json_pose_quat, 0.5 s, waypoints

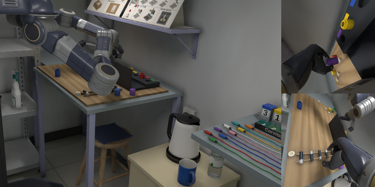R 404 -60 953, 0 1 -100, 51 86 1, 26, tips 15 18 124, 15 76 125, 6 44 74, -10 40 66, -21 39 60. L 618 274 952, -14 70 -70, -98 -19 0, 14, tips 15 -26 124, 15 -65 125, 7 -45 63, -10 -42 56, -22 -42 51. Base. Camera -171 -1325 1368, 51 79 -34, 85 -51 8
{"right": {"position": [0.404, -0.060, 0.953], "rotation": [0.002, -0.262, -0.965, -0.004], "gripper": 0.026, "thumb": [0.015, 0.018, 0.124], "index": [0.015, 0.076, 0.125], "middle": [0.006, 0.044, 0.074], "ring": [-0.010, 0.040, 0.066], "little": [-0.021, 0.039, 0.060]}, "left": {"position": [0.618, 0.274, 0.952], "rotation": [0.246, -0.713, 0.585, 0.297], "gripper": 0.014, "thumb": [0.015, -0.026, 0.124], "index": [0.015, -0.065, 0.125], "middle": [0.007, -0.045, 0.063], "ring": [-0.010, -0.042, 0.056], "little": [-0.022, -0.042, 0.051]}, "base": [0.000, 0.000, 0.000]}

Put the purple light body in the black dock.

{"right": {"position": [0.403, -0.060, 0.952], "rotation": [0.002, -0.262, -0.965, -0.003]}, "left": {"position": [0.684, 0.221, 0.931], "rotation": [0.265, -0.677, 0.627, 0.280], "gripper": 0.000, "thumb": [0.016, -0.036, 0.122], "index": [0.016, -0.056, 0.123], "ring": [-0.011, -0.043, 0.055]}}
